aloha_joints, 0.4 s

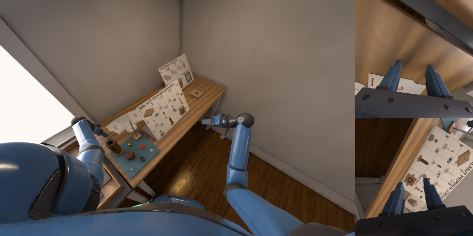R joints 2 17 112 42 -100 3, 565 -81 230, 34 65 -68, -35 76 55, 40. L joints 53 40 47 12 -81 -66, 473 667 20, 23 -5 -97, 19 98 -1, 50. Torso joints 685. Base. Camera 105 16 806, 62 12 -77, 18 -98 0
[0.933, 0.695, 0.816, 0.218, -1.420, -1.143, 0.54, 0.027, 0.288, 1.958, 0.733, -1.744, 0.061, 0.43, 0.685, 0.000, 0.000, 0.000]

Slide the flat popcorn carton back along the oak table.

[0.797, 0.596, 1.090, 0.095, -1.593, -0.474, 0.96, 0.025, 0.288, 1.959, 0.731, -1.744, 0.062, 0.43, 0.685, 0.000, 0.000, -0.001]
